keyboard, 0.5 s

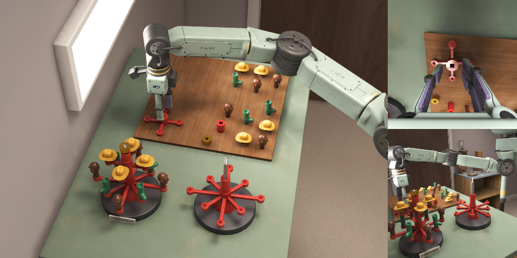R -113 1253 1323, 0 100 0, 17 0 99, 42. Base. Camera 1320, -1 71 70, 100 2 0

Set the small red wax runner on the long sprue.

> f21
